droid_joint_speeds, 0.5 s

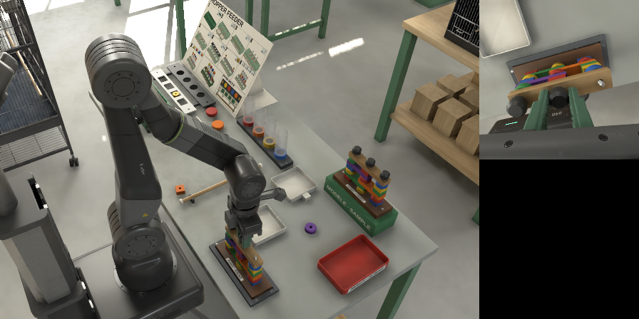R joints 10 11 125 0 45 -1, 293 -108 142, 0 0 -100, -16 -99 0, 24. Torso joints 464. Base. Camera -89 -707 1143, 37 60 -71, 86 -51 1

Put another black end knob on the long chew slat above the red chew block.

[0.00, 0.00, 0.00, 0.01, -0.01, 2.03, 0.99, 0.000, 0.000, 0.000, 0.000]
